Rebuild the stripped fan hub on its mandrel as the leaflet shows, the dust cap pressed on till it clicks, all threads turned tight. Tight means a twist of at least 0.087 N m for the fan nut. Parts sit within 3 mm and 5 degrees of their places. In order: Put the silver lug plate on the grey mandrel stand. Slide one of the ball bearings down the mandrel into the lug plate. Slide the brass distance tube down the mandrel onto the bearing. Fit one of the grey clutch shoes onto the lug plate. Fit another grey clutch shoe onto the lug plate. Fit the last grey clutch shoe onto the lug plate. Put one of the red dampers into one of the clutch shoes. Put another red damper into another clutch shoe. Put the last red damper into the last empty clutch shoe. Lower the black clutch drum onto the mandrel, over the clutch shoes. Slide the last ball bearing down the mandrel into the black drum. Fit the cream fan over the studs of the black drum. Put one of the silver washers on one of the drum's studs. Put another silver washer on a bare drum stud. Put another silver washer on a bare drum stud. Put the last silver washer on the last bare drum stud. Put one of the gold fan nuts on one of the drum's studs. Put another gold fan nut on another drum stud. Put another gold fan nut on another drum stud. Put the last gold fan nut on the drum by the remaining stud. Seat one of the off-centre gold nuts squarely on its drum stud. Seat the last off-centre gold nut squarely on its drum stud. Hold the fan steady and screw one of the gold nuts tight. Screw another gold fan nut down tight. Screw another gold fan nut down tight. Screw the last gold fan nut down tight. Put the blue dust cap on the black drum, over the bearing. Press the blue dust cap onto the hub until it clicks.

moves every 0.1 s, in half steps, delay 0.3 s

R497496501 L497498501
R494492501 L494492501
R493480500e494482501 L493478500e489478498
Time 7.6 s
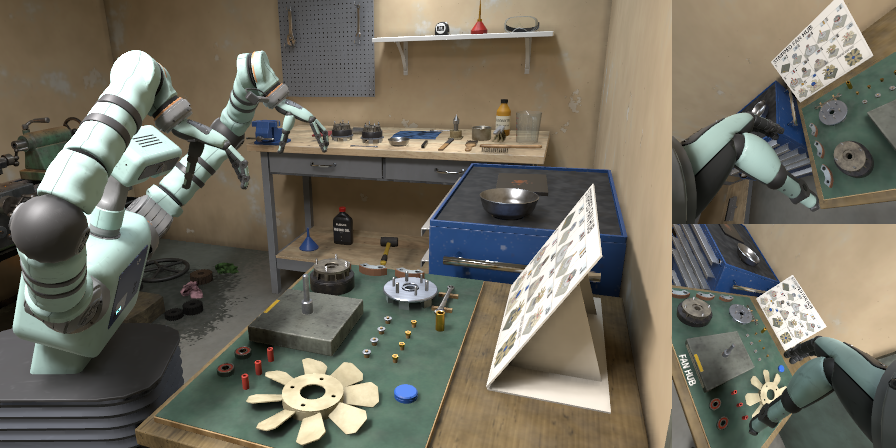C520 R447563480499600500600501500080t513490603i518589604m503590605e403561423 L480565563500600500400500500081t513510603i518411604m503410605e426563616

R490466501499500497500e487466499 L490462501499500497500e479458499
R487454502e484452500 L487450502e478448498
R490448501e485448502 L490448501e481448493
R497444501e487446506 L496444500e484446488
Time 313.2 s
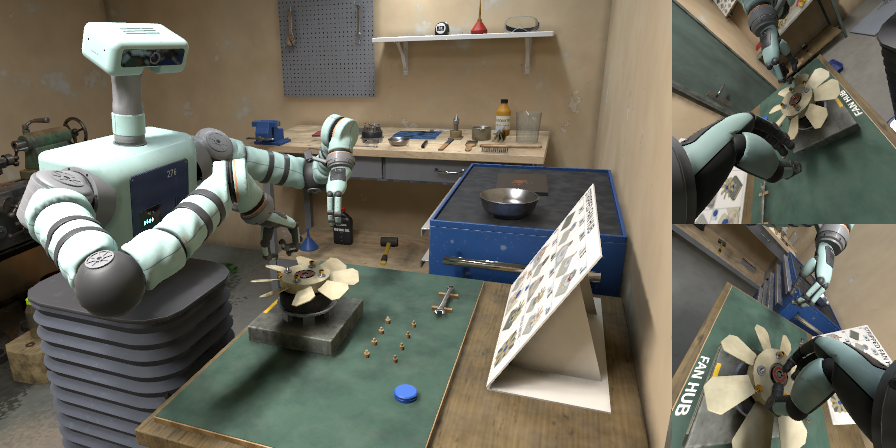C520 R471608501500600500581500559010t515523591i515555592m505537562e420582423 L498602542500600500504500600016t513475605i520446605m506446605e483596624

hold
hold
hold
hold
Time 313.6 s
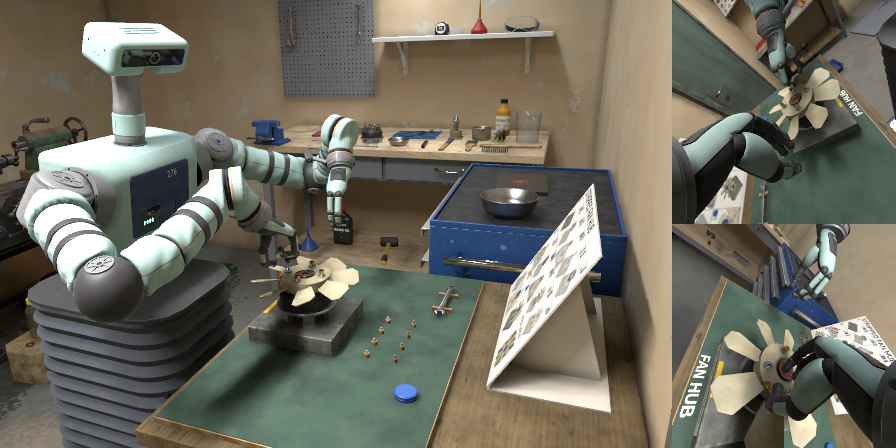C520 R470611501500600500584500555010t515523591i514555592m505537562e419584423 L498602542500600500504500600016t513475605i520446605m506446605e483596624

R498506499
R497516501
R497518501
R499516502
R499510502
hold
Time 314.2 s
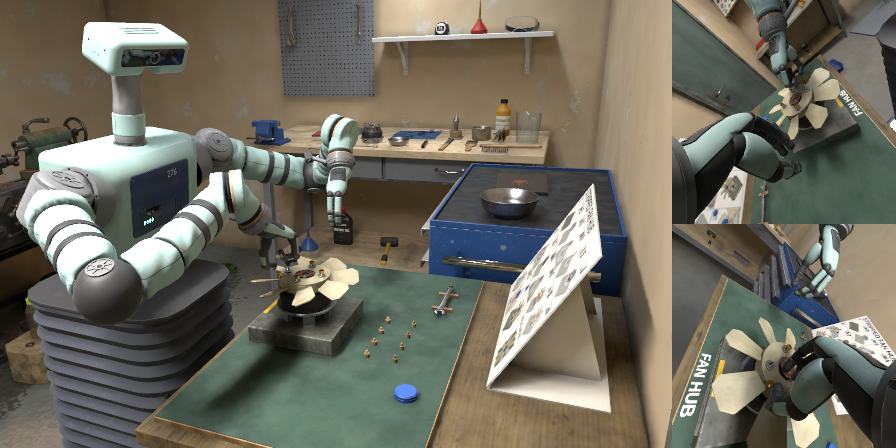C520 R470613501500600500584500555010t515523591i514555592m505537562e419586423 L498602542500600500504500600016t513475605i520446605m506446605e483596624

R499498502
R502498504
R505498503
R503496502
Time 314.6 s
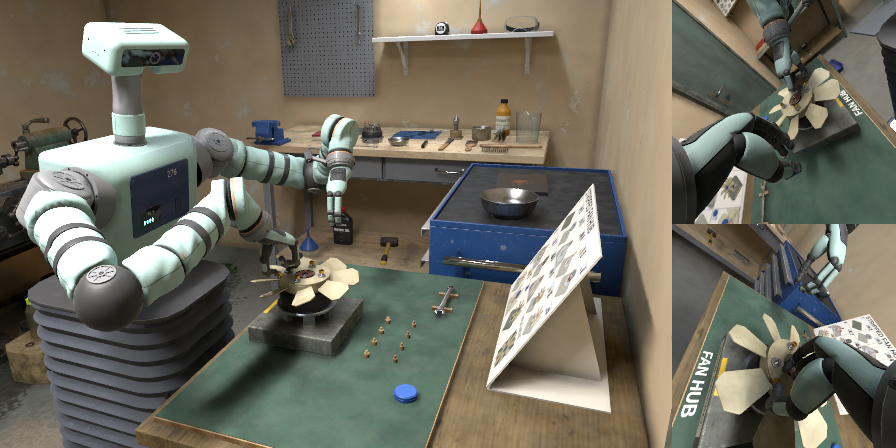C520 R471616501500600500584500555010t515523591i514555592m505537562e418588423 L498602542500600500504500600016t513475605i520446605m506446605e483596624

R502496504
R502498504
R501498503
hold
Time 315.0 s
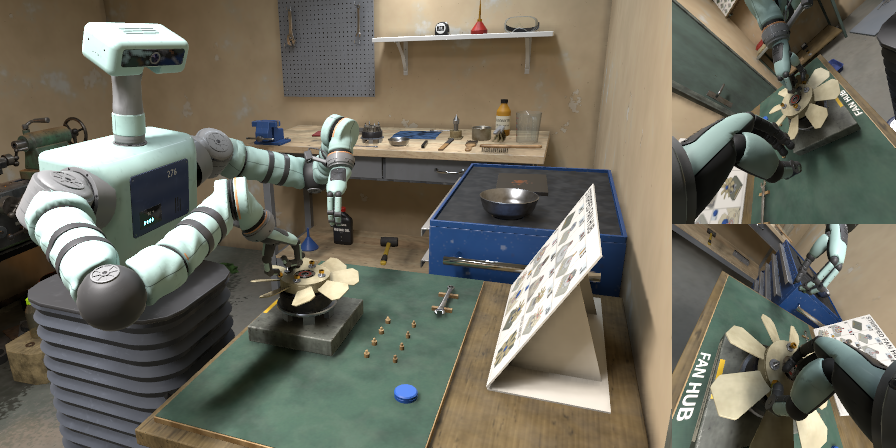C520 R472616501500600500584500555010t515523591i515555592m505537562e419588424 L498602542500600500504500600016t513475605i520446605m506446605e483596624

hold
hold
R492494498e498504499
R488492493e493502496
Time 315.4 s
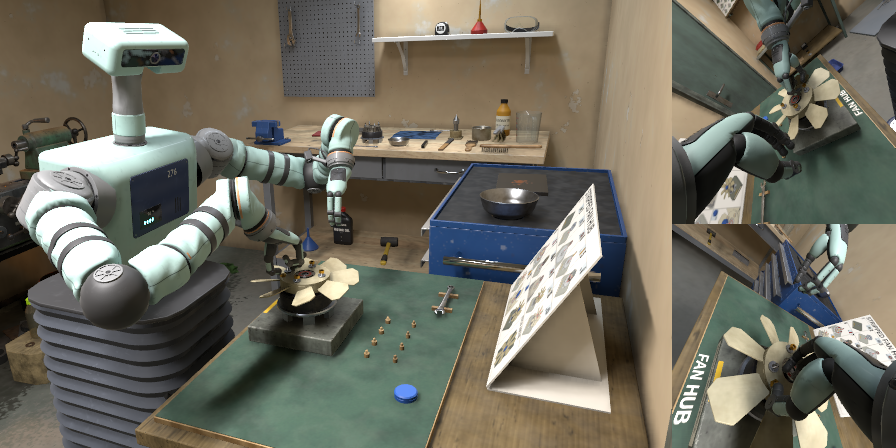C520 R473616502500600500584500555010t515523591i514555592m505537562e420588425 L498602542500600500504500600016t513475605i520446605m506446605e483596624

R490492494e495500497
hold
hold
hold
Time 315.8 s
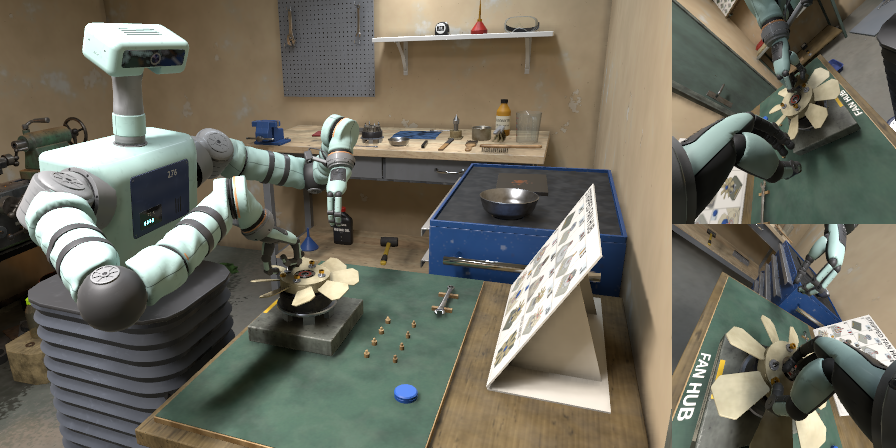C520 R471615501500600500584500555010t515523591i515555592m505537562e419588424 L498602542500600500504500600016t513475605i520446605m506446605e483596624

hold
R497504501
R497510501500498500500
R497508501
R497502501
hold
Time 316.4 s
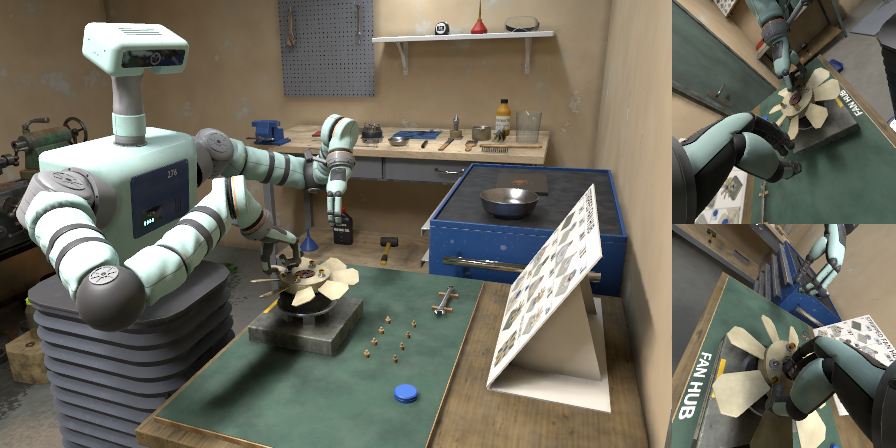C520 R471616501500600500584500555010t515523591i514555592m505537562e419588424 L498602542500600500504500600016t513475605i520446605m506446605e483596624

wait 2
Rt500502500i500497500
Rt500505500i501494500
hold
Ri501494500
Rt500502500i500494500
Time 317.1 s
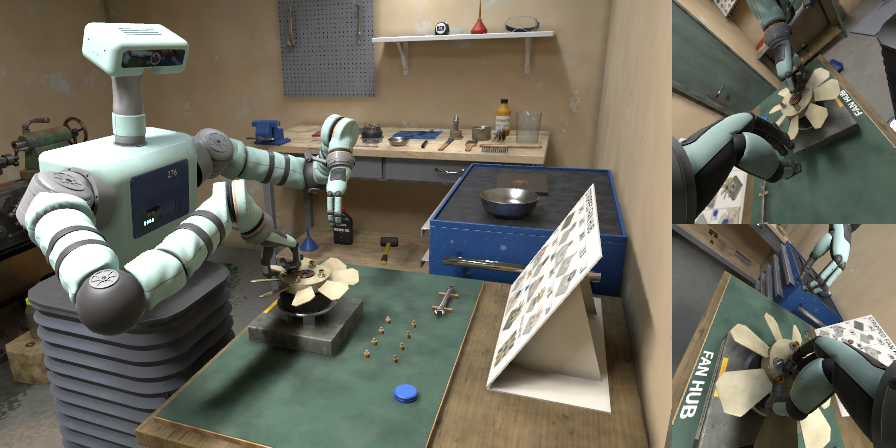C520 R471617501500600500583500556010t515523591i514555592m505537562e418590424 L498602542500600500504500600016t513475605i520446605m506446605e483596624

Ri500494500
Rt500502500i501495499
Rt500500499i500498498
Rt501503498i501497497m500500497
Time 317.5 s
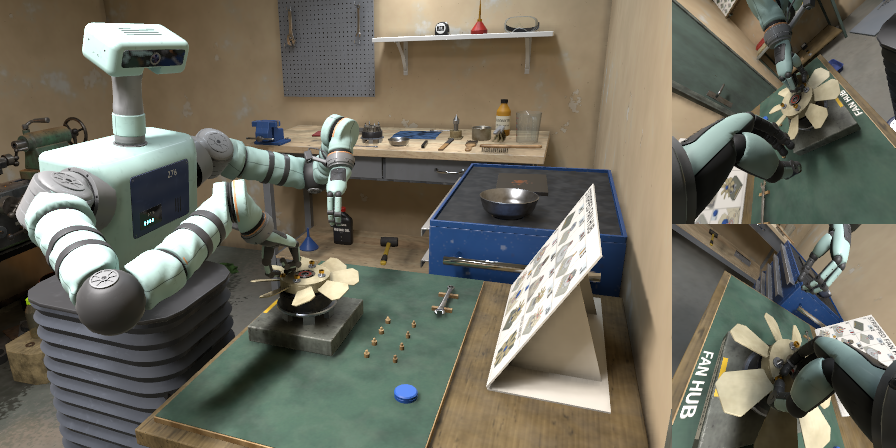C520 R471617501500600500583500556001t515528591i515547592m505537562e418589424 L498602542500600500504500600016t513475605i520446605m506446605e483596624

hold
Rt501505498i501495498
Rm500500497
Rt500505498
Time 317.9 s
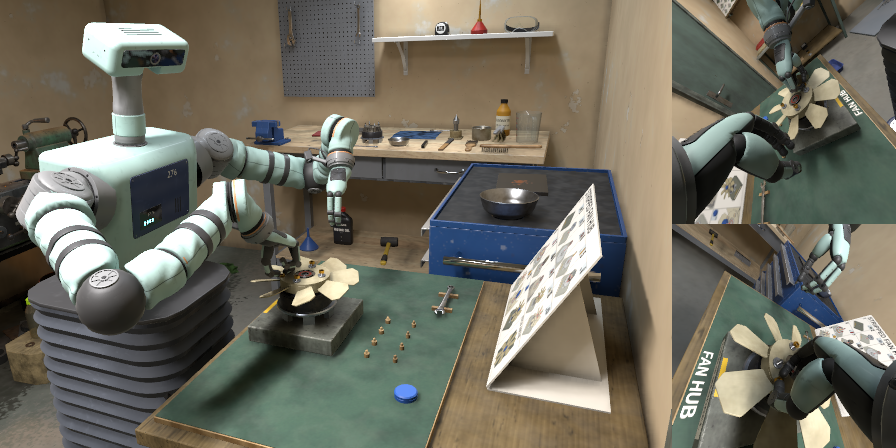C520 R471617501500600500583500556001t515527591i516546592m505537562e418589424 L498602542500600500504500600016t513475605i520446605m506446605e483596624

Rm500500497
hold
hold
R497492501t500504498m500501498
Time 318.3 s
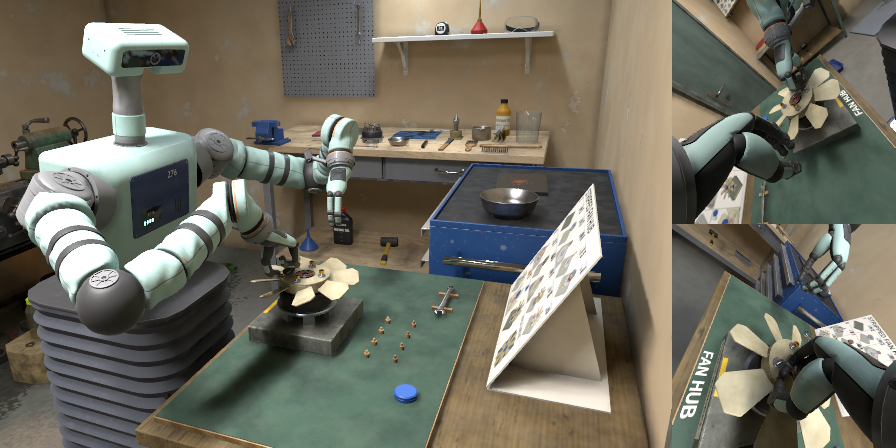C520 R471617501500600500583500556001t515527591i516545592m506537558e418589424 L498602542500600500504500600016t513475605i520446605m506446605e483596624

R497486501i500496498
R499478502498504499500i500497498m499500500
R500472507498508499500t501503499m500499501
R505476515500514500500m500499502
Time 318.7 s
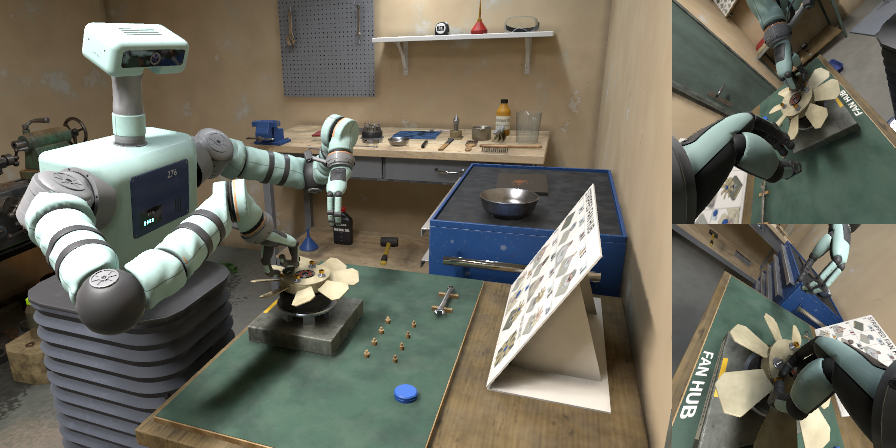C520 R471617501500600500583500556001t514527591i516545592m506537556e419589424 L498602542500600500504500600016t513475605i520446605m506446605e483596624

R509484520502520501500
R508494521500522500500
R506502518501518498500m500500501
R503502511501510498500i500498499
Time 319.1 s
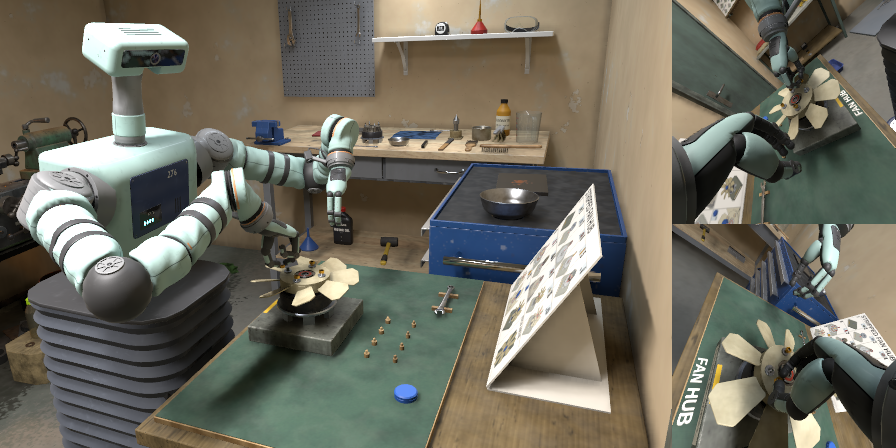C520 R472612503500600499587500550001t515527591i516545592m505537556e422585425 L498602542500600500504500600016t513475605i520446605m506446605e483596624

R498502503
hold
Rm500500501
hold
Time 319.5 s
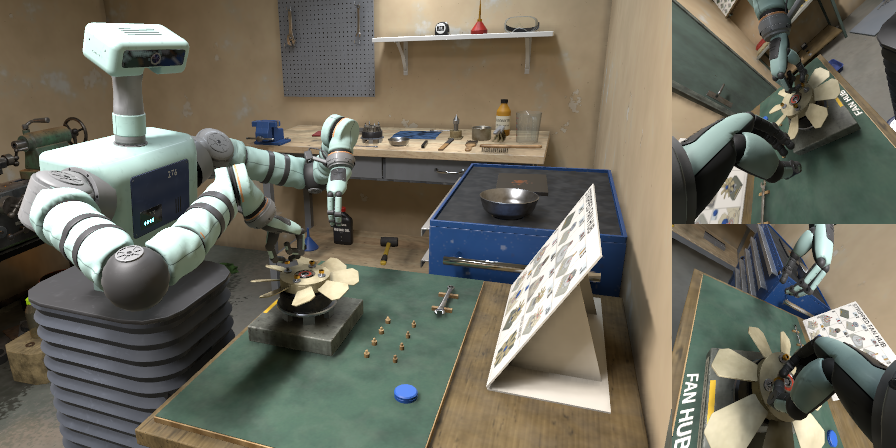C520 R474613507500600500592500539001t515527591i516545592m505536557e427583429 L498602542500600500504500600016t513475605i520446605m506446605e483596624

hold
R498502499
R497504498
R497504498
R497504501
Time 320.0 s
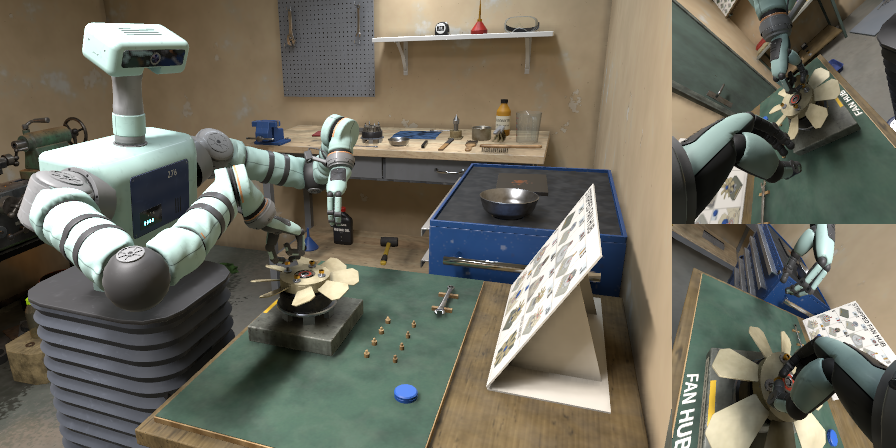C520 R474613507500600500592500538001t515527591i516545592m505536558e427583429 L498602542500600500504500600016t513475605i520446605m506446605e483596624

R497504501
R498504499
R498502499
hold
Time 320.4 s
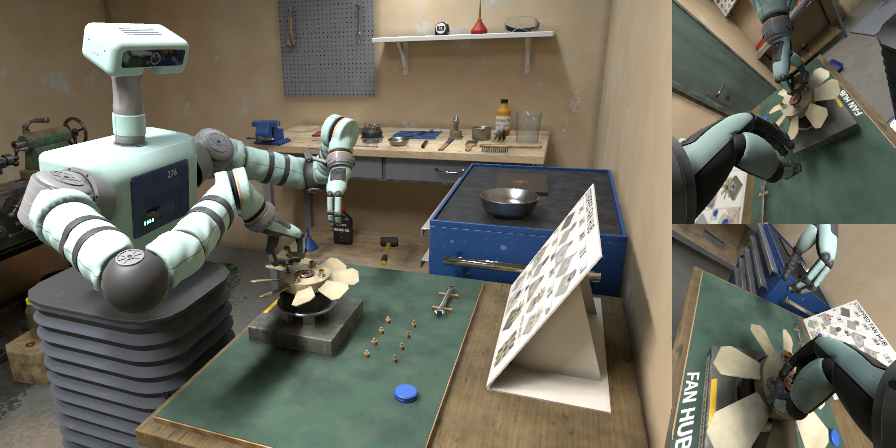C520 R474615507500600500592500539001t515527591i516545592m505536558e426584429 L498602542500600500504500600016t513475605i520446605m506446605e483596624

hold
Rt500501499i500499499
Rt500500501i500499500
Rt500499500i500501500
Rt500498500i500502500
Rt500497500i500503500
Rt500496500i499504500
Rt500495500i499508500m500500502
R497498501t500498500
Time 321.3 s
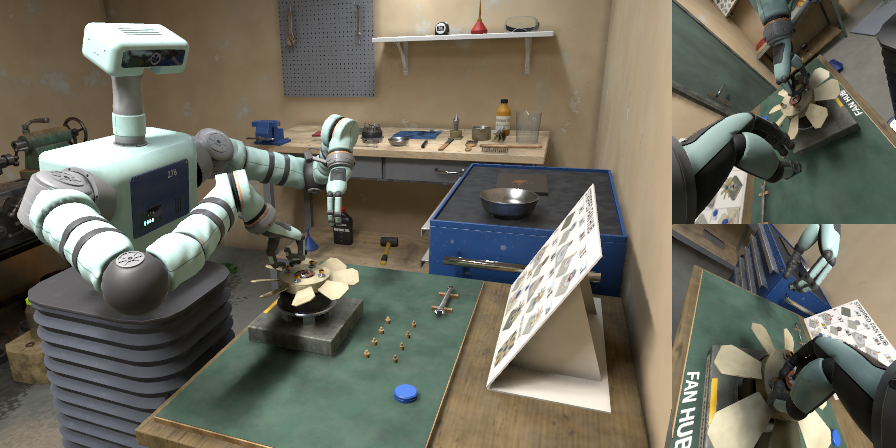C520 R474615507500600500592500538002t515527591i516546592m505536558e426585429 L498602542500600500504500600016t513475605i520446605m506446605e483596624

Rt499500500
Rm500500503
R496490500
R496478500
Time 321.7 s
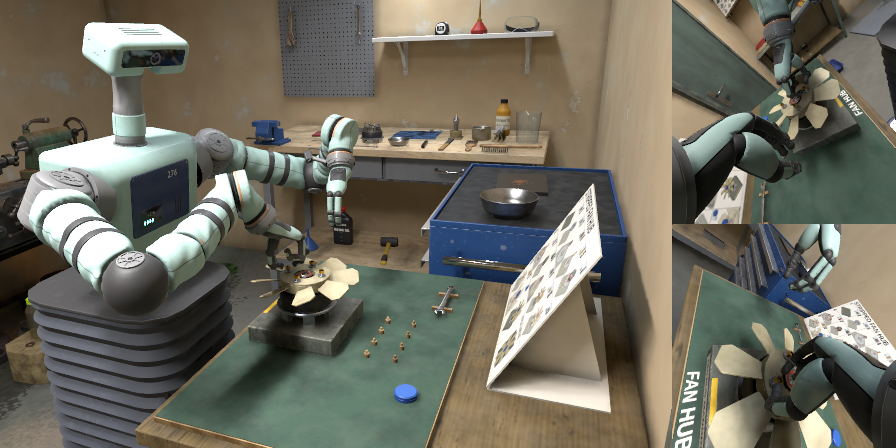C520 R474616507500600500592500539010t515522591i515554592m505536559e426585429 L498602542500600500504500600016t513475605i520446605m506446605e483596624

R498468499
R498464499
R497470501
R497482501
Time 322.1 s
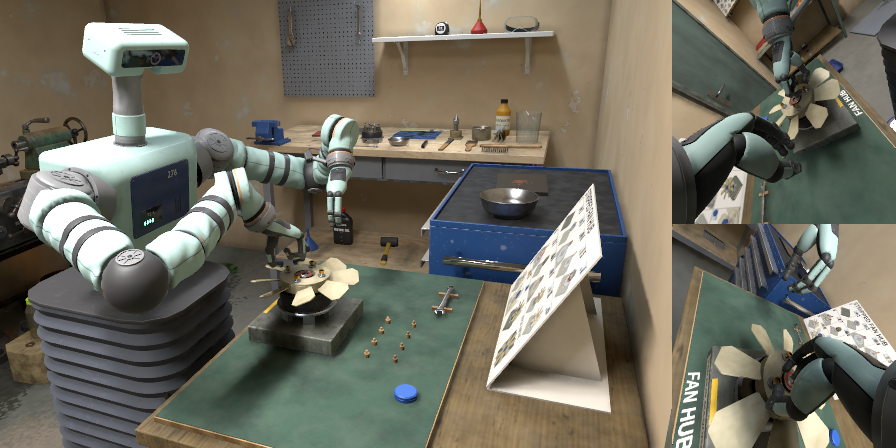C520 R473614507500600500592500539010t514523591i515555592m505536562e426584429 L498602542500600500504500600016t513475605i520446605m506446605e483596624

hold
R498496499
hold
hold
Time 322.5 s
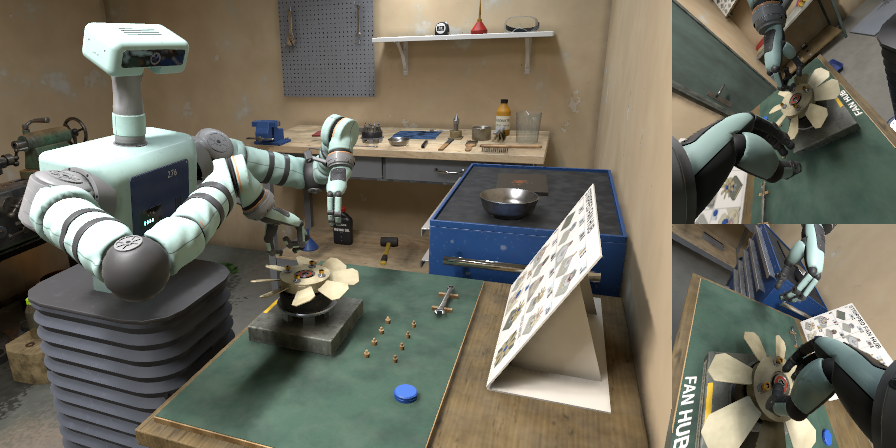C520 R473608507500600500592500538010t514523591i515555592m505536562e427579429 L498602542500600500504500600016t513475605i520446605m506446605e483596624

hold
Lt500504501i500495502m499503498
Lt500514502i498483503m499513488
Lt500527501i496473501m499518472
Lt500530498i496472497m500514467
Lt500523496i495481495m500505473
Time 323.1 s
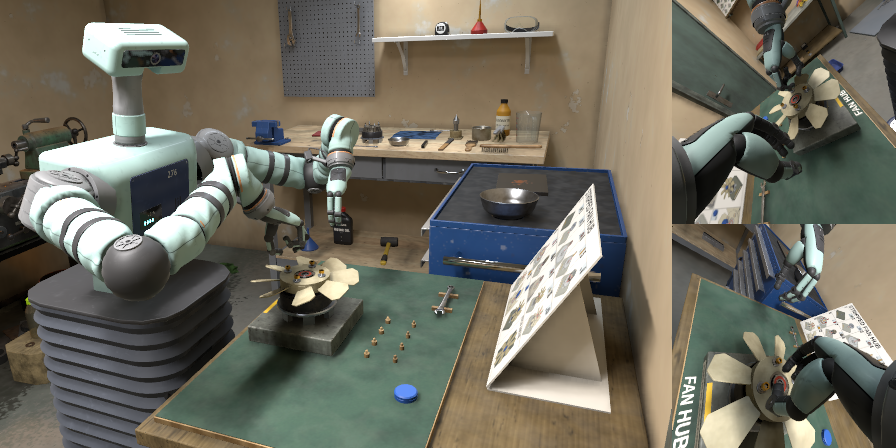C520 R474608507500600500592500538010t514523591i515555592m505536562e427579429 L498602542500600500504500600019t512477605i520443606m505448604e483596624

Li496490497m501500486
Li497495498m500500494
Lm500499496
hold
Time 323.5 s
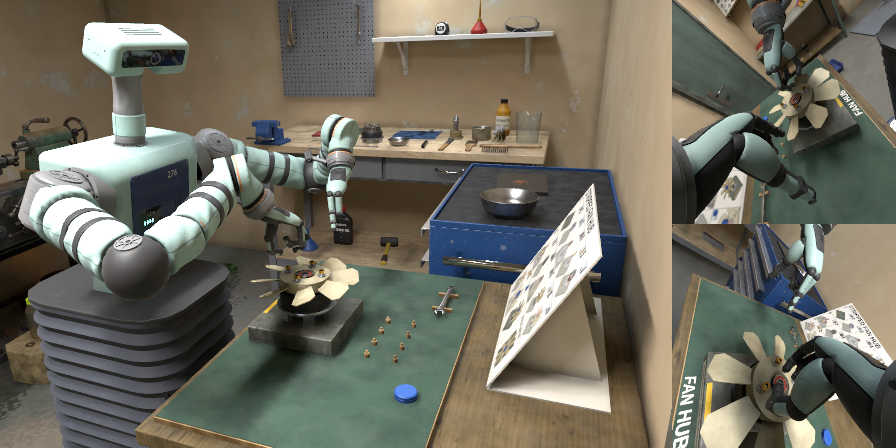C520 R474608507500600500592500538010t514523591i515555592m505536562e427579429 L498602542500600500504500600055t513507604i515415605m505464568e483596624

hold
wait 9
R499496497500492500500t500501500i500499500 L499496494501494506500t500492502i500507502
R499496494500480500500t500502499i500497499m500500499 L499498486500486512500t500486502i500513502
R501496491500472500500t500502500i500499500m500500501e486524492 L501498479500480516500t500484501i500515501
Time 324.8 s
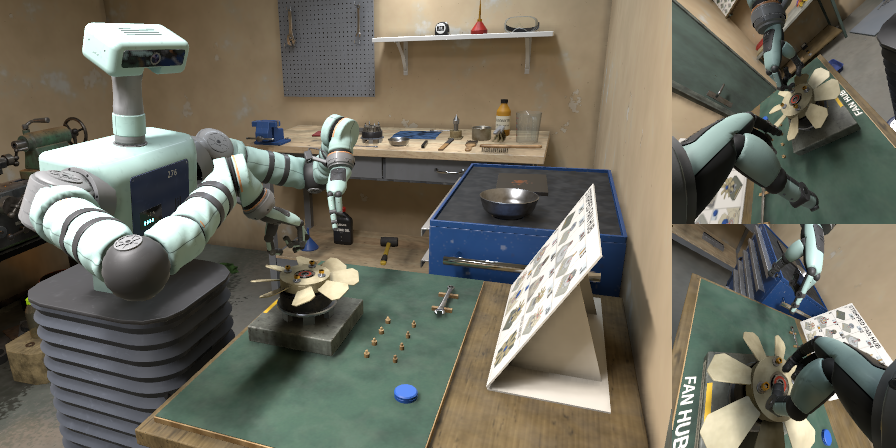C520 R474608507500600500592500539010t514523591i515555592m505536562e427579429 L498602542500600500504500600061t512510603i513411604m505463562e483596624

R502496489500468500500t500502499i500498499m500500499 L500496477499476521500t500488500i500511500
R501496491500466500500t500501500i500501500m500500501 L501496475498474522500t500499500i500499500
R501496491500464500500i500501500 L500498477496474521500t500494500i500506500m500500499
R501496491500464500500i500501500 L500498477494472522500t500497500i500502500m500501500
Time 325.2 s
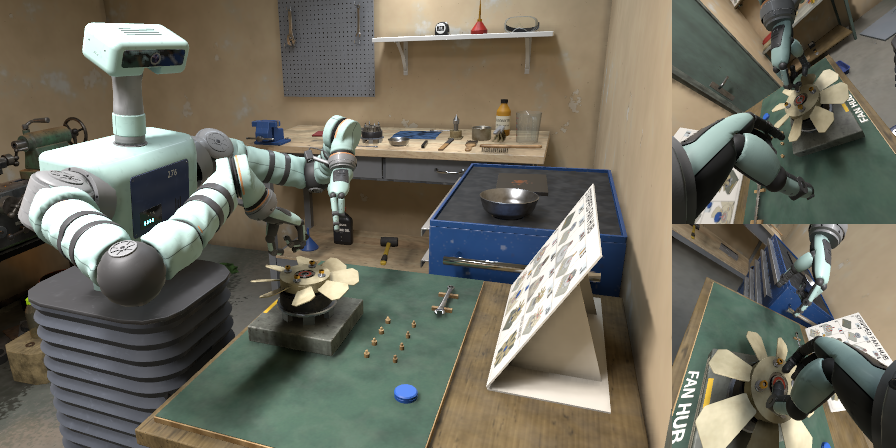C520 R474608506500600500586500550008t514524590i515554592m505536562e425581427 L498602540492600500495500600043t512499605i513423606m505463562e484595623

R502496489500464500500 L500498477492472521500t500497500e498514487
R504496490500464500500i500499500 L500498477493474519500i500500499e498518487
R502496492500464500500 L500498477492474521500t500495500i500506500m500500499
R501496491500464500500 L502500478490474520500t501489499i501512499m501500497
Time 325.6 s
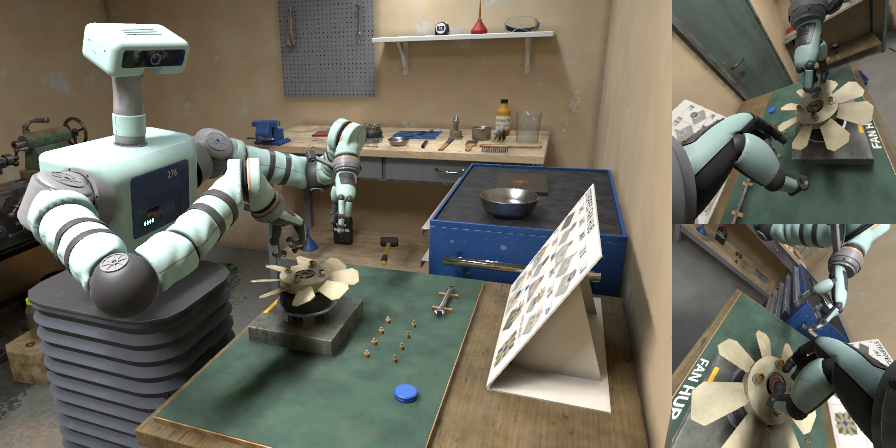C520 R475607503500600500569500572007t514526590i515554592m505536563e423585426 L498602534475597494474500597033t513492605i513429606m505463562e485595620

R502496489498466499500 L501500479488474519500t500500499i500502500m500499500
R502496489498466499500 L499498478488474519500t500504500i500496500m500500501
R501496491500464500500 L499498478488474519500
R501496491500464500500 L499504478487474518500
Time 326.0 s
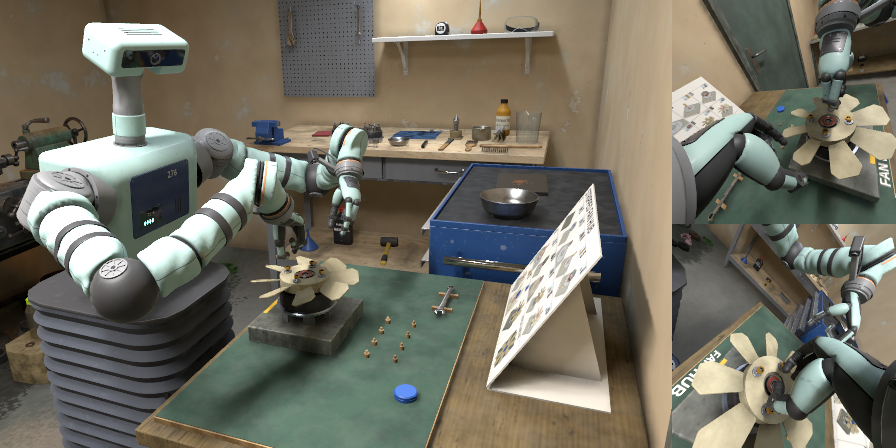C520 R476607501500600500547500588007t514526590i515554592m505536563e423586426 L499602528462591482455500590026t513487605i513435605m505464561e485598618

R504496490500466500500 L498510480486474515500t500501500
R504496490500466500500 L498520485488480512500
R501498491498464499500 L497526489493488507500e481538493
R501500491497464501500 L497518493495494504500
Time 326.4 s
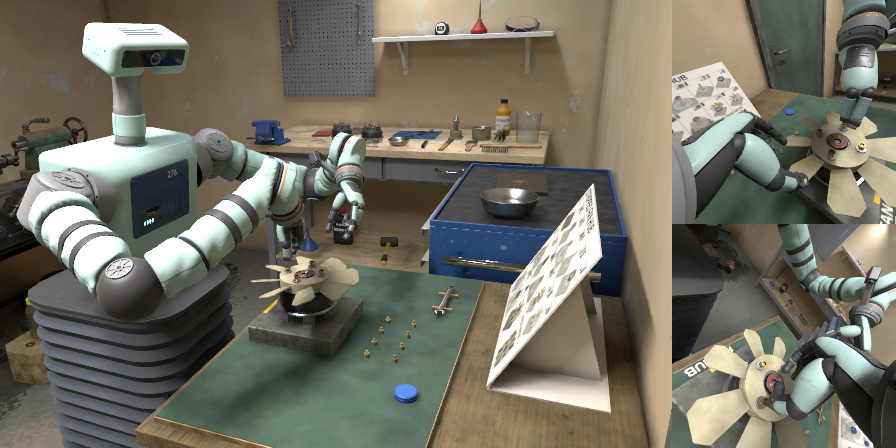C520 R477607499500600500521500598007t514526590i515554592m505536563e425587428 L499603523455582465438500579031t513491605i513431605m505464562e483602618

R501500491499464502500e518500520 L497508498
R501504491500464500500
R501508491498466499500
R501514494498472499500
